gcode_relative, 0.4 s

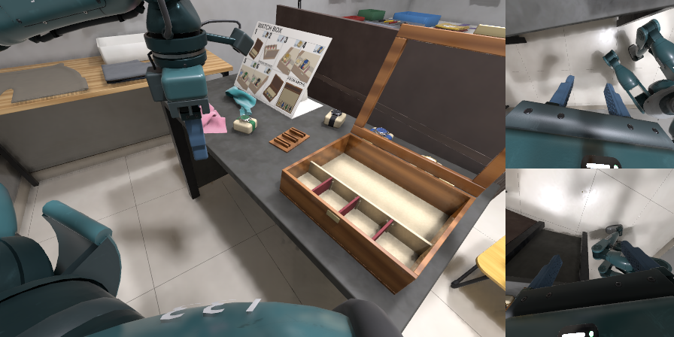R 192 -500 129, 0 16 -99, -100 0 0, 110. L 328 239 234, 0 0 -100, -76 -65 0, 56. Base. Head 25 43. Camera 104 35 438, 66 31 -68, 42 -91 0

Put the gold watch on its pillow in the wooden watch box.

M100 (base) -3.6 -15.4 2.3
